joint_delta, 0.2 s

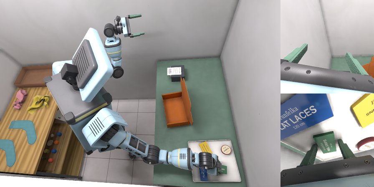R joints 31 32 39 69 9 -74 7, 400 -743 19, 29 -38 -88, 79 61 0, 60. L joints 71 -13 6 114 23 -89 139, 588 129 536, 86 -51 -7, -49 -76 -43, 110. Torso joints 482. Base. Camera 125 -663 1229, 18 49 -85, 77 -61 -19

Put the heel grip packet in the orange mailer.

R499500501500501500499498 B500500500
